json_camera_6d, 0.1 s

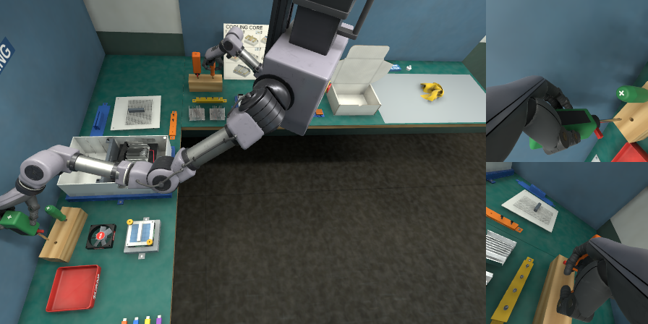R -161 -490 1376, -8 53 84, -99 -15 0, 8, tips 15 30 108, 22 62 110, 5 44 74, -11 40 66, -27 37 60. L -660 177 777, -10 92 39, 99 9 4, 35, tips 15 -21 124, 23 -72 126, 5 -72 125, -13 -71 121, -32 -68 109. Base. Camera 1067, 8 -54 -84
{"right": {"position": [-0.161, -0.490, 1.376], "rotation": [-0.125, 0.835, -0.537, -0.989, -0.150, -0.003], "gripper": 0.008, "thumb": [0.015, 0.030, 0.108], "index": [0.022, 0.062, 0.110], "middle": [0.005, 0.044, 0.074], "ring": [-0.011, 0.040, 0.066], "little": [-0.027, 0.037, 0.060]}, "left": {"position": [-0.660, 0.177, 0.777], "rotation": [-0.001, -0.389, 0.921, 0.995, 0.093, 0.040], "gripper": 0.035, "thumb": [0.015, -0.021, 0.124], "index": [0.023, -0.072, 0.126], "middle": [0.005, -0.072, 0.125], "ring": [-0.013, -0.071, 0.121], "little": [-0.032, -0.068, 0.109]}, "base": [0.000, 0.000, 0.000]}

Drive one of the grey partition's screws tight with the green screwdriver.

{"right": {"position": [-0.162, -0.489, 1.375], "rotation": [-0.125, 0.834, -0.537, -0.989, -0.150, -0.004], "gripper": 0.009, "thumb": [0.015, 0.029, 0.108], "index": [0.023, 0.062, 0.110], "middle": [0.005, 0.044, 0.073], "ring": [-0.011, 0.040, 0.066], "little": [-0.027, 0.037, 0.060]}, "left": {"position": [-0.660, 0.175, 0.775], "rotation": [0.000, -0.385, 0.923, 0.995, 0.091, 0.038], "gripper": 0.020, "thumb": [0.022, -0.074, 0.097], "index": [0.020, -0.040, 0.114], "middle": [0.005, -0.055, 0.119], "ring": [-0.012, -0.063, 0.119], "little": [-0.033, -0.065, 0.109]}, "base": [0.000, 0.000, 0.000]}
